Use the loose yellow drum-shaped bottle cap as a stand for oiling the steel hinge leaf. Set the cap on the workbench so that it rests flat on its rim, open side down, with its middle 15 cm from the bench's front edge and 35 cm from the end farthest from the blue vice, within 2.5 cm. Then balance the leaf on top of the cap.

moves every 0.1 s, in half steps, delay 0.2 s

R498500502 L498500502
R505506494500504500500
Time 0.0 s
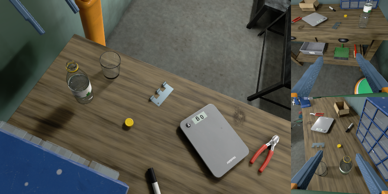C565 R464584332559564450430510429080e473530381 L558612434481556419402499522080e543606518

R516514481498510500500
R531526465496518500500
R542540452496526500472
R552548444496530502500
R555554441496532502500
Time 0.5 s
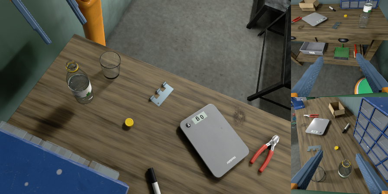C565 R470590325552563442422508439059e481533381 L558612434481556419402499522080e543606518

R558558443496534500500
R558560445496536500500
R556562451496534500500
R559566455494534500500e566562523
R559572461494534500500
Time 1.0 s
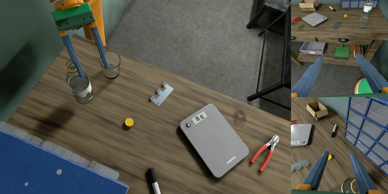C565 R485605309530563428406504465052e501546383 L558612434481556419402499522080e543606518

R558576469496534500500
R555582485498534500500
R550586502498534500500e541586541
R545590514498532500500e534590545
R542594523498532502500e521584536
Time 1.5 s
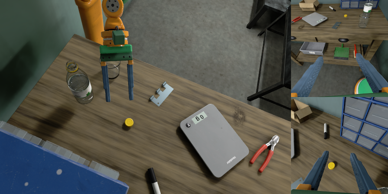C565 R499626302504560420400502496052e514565391 L558612434481556419402499522080e543606518

R534588521498530502500
R523580512498528500500
R512566503498524500500
R502548494498518500500e483524461
R497528492500510500500
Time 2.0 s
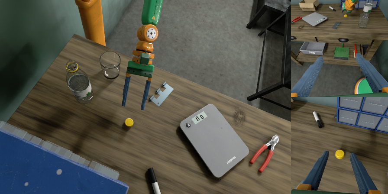C565 R507646305483558420402500521052e516580395 L558612435481556419402499522080e543606518

hold
hold
hold
hold
hold
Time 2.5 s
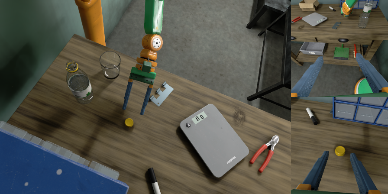C565 R508651303478557421404500527052e514584389 L558612434481556419402499522080e543606518

hold
R496498500
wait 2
R498500500
R493506489
R486510475
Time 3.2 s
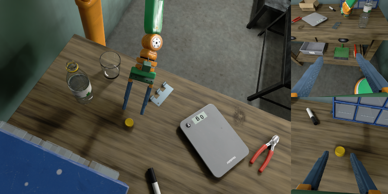C565 R507651303478557421404500526052e514583389 L558612434481556419402499522080e543606518

R483516469
R485520469
R490520477
R493516485
R493512493
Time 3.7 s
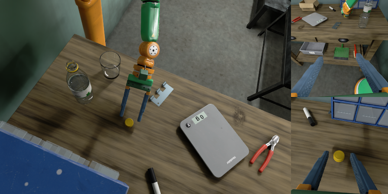C565 R505654297478557421404500527052e510587383 L558612434481556419402499522080e543606518

R496508496
hold
R498502502
hold
R498500502500500500476
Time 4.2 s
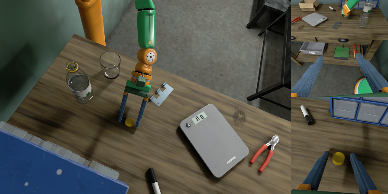C565 R504657294478557421404500527052e507590380 L558612434481556419402499522080e543606518

hold
hold
hold
R498490504
R498474506
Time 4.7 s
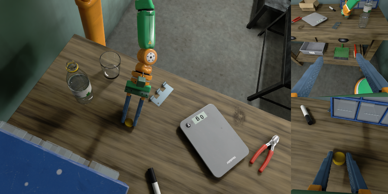C565 R504657294478557421404500526031e506591380 L558612434481556419402499522080e543606518

R499464508
R501460514498500500500
R501468514
R499482508
R498496504
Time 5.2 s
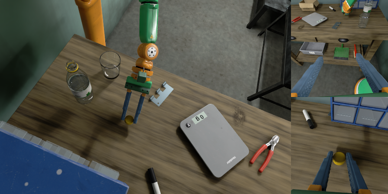C565 R505650296478557421403500526031e511584383 L558612434481556419402499522080e543606518

hold
hold
hold
R502502520500506500500
R507504542500512500500
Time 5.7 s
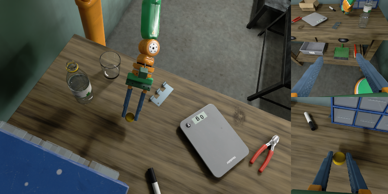C565 R505649297478557421404500526031e511583384 L558612434481556419402499522080e543606518

R513504561500518500500
R516508573502522500500
R514512573502522500500
R511516567500520500500
R509518557500518500500
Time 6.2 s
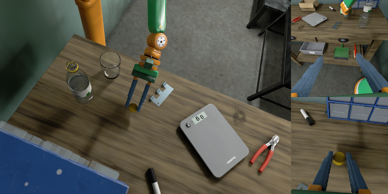C565 R508650308469557424407500537031e514582389 L558612434481556419402499522080e543606518

R508520548502514500500
R505522534502510500500
R502522524502506498500
R499520514500504498500
R498514506
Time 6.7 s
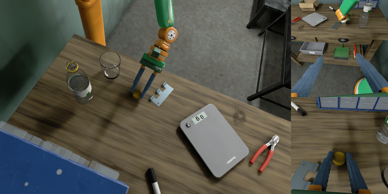C565 R511656322458557429414500550031e515586394 L558612435481556419402499522080e543606518

R498508502
hold
hold
hold
R498506500502500500517
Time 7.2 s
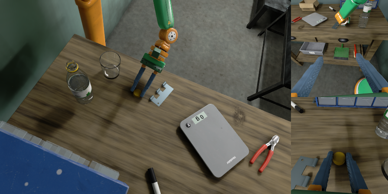C565 R511657323458556429414500551031e515588394 L558612435481556419402499522080e543606518

hold
R498502498502500498500
hold
hold
hold
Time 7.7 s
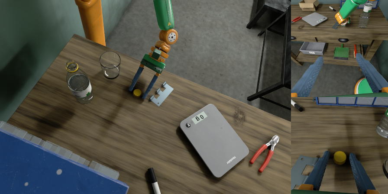C565 R512658323458557430414500551048e515588394 L558612434481556419402499522080e543606518

hold
hold
R500484500
R504470500500498500500
R512464495500488500500
R519466486502478500481
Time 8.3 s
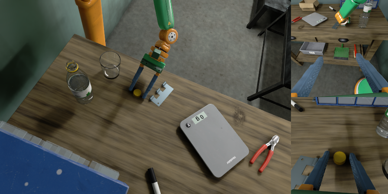C565 R512657323458557430414500551048e515586394 L558612434481556419402499522080e543606518

R526470474504470502500
R529476466504466502500
R533482459504464502500
R533488457504462500500
R534492455504462500500
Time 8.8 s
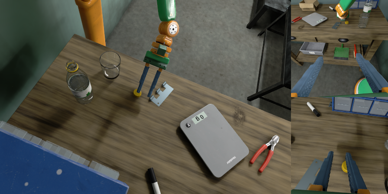C565 R518649318472559424406498533029e517578396 L558612435481556419402499522080e543606518

R533496457506462500500
R535498459506462500500
R537496467504462500500
R533494491504462502500
R526496520504462502500
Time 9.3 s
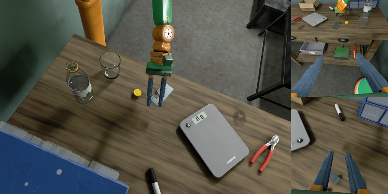C565 R527647307498563423400497499029e515577390 L558612434481556419402499522080e543606518

R512498543504464500500e518528555
R502496554506464500500e513528559
R496494554506462500500e508522546
R493496557506462500500e504504526
R488500555504464500500e503488508
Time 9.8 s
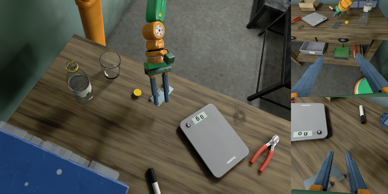C565 R532646312523567429406496466029e517581399 L558612435481556419402499522080e543606518

R490500553504464502500e502482500
R492504553506462502500e499492492
R492508553506464502500e499492488
R497516542506468502500e496498478
R503522532506472500500e496498474
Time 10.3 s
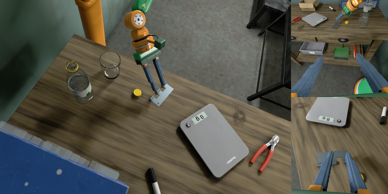C565 R531646328546570445425498434029e518580403 L558612434481556419402499522080e543606518

R503516518504482500500e496498480
R500506506
R498502502
hold
R498502500
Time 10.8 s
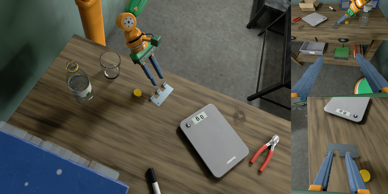C565 R531649333554572456437499422029e517580399 L558612434481556419402499522080e543606518

R501512492
R503522484
R504528480500502500500
R503530482
R503526488500502500500
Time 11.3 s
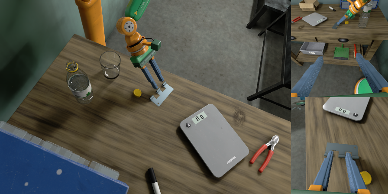C565 R532653330554572456437500423029e516583396 L558612434481556419402499522080e543606518

R503522492
R500514496
R500508498
R500504500
hold
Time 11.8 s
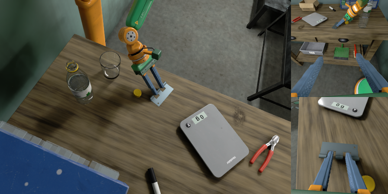C565 R533658328553572455436500423029e515586394 L558612434481556419402499522080e543606518

hold
R498500502500500500486
hold
hold
R498500500
R498498500
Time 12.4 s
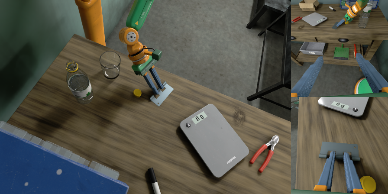C565 R534659328553572455436500423018e515587394 L558612434481556419402499522080e543606518

R496490500500500500496
R496480500
R494468500
R490460501e504468496
R486462501e504468498
R488470501
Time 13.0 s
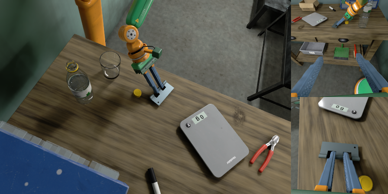C565 R533654328553572455436500423018e516582395 L558612434481556419402499522080e543606518

R492484499
R496494500
R498498500
hold
R498500498500502498500
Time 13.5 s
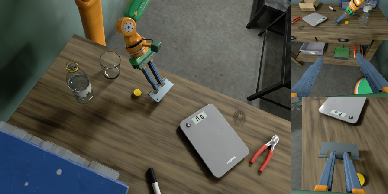C565 R531649328553572455436500423018e516579395 L558612434481556419402499522080e543606518

R493500491500512500500
R488500479500522500500
R486500473500530500500
R483500469500536500500
R481500469500536500500
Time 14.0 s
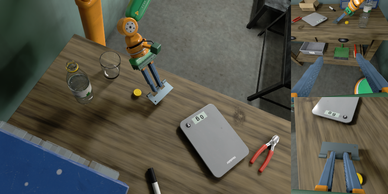C565 R530649325548572450428500431018e516579395 L558612434481556419402499522080e543606518

R479502470498536500500
R479502470498536500500
R476502472500538500500e497486488
R472504482500536500500
R469506492500536500500
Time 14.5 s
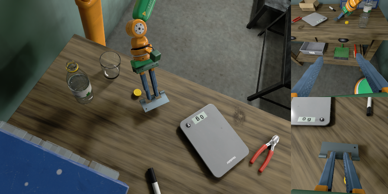C565 R525650316529572437409500458018e517578396 L558612434481556419402499522080e543606518

R473506510500536500500
R478504524500536500500e508494523
R483504534500538500500e508496527
R485504535500538500500
R487506535500536500500
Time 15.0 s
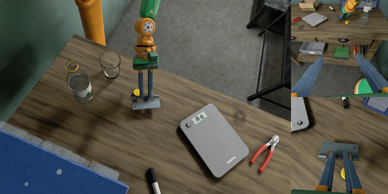C565 R518651318504572430400500495018e518575399 L558612434481556419402499522080e543606518

R485506533502536500500
R486508531502536500500
R486510529500534500500
R488514527500524500500
R492516523500514500500
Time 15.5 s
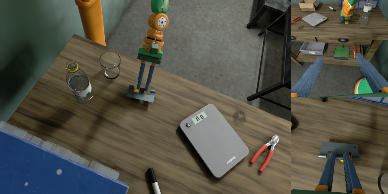C565 R516653327481572433404500527018e518572400 L558612434481556419402499522080e543606518

R493514515
R495512506502502500500
R496508502
hold
hold
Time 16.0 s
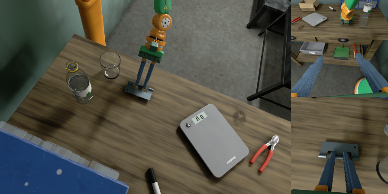C565 R515655330476571434406500533018e518574401 L558612435481556419402499522080e543606518

hold
R496498496
R496490494
R493490489
R489494485
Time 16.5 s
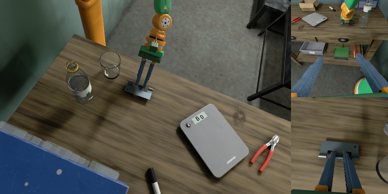C565 R515655330477572435406499533018e518573400 L558613434481556419402499522080e543606518

R489500489
R494506495
R498508498498500500500
R498508500
hold
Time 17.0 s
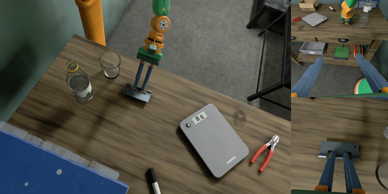C565 R513655327476572435406500534018e517573398 L558612434481556419402499522080e543606518

hold
hold
hold
hold
R498504500502500498511
R498500500
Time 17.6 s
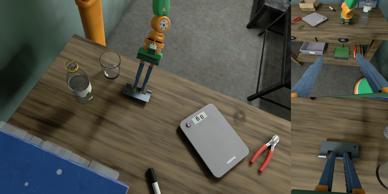C565 R513655328476571434406500534018e517574399 L558612435481556419402499522080e543606518

R498488498
R498470498
R494448495
R491430489
R490424481
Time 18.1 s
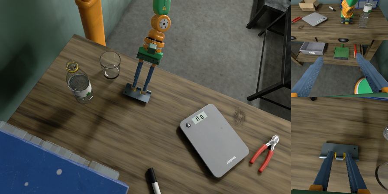C565 R513653327477572435406500534029e517571399 L558612434481556419402499522080e543606518

R490428477498500502540
R490440477498500502540
R491456483498500500540
R493476491498500500524
hold
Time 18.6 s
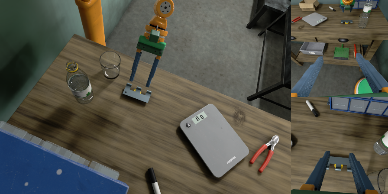C565 R511634322477572435406500533067e513555397 L558612434481556419402499522080e543606518

R498498500
hold
hold
R498500500
hold
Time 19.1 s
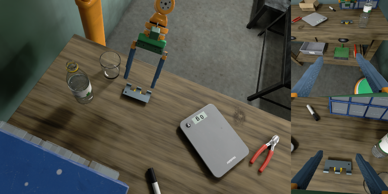C565 R511632322477572434406500533080e513555397 L558612434481556419402499522080e543606518

hold
hold
hold
hold
hold
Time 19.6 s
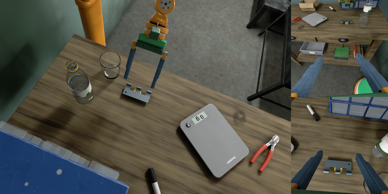C565 R511632322477572434406500533080e513555397 L558612434481556419402499522080e543606518

done
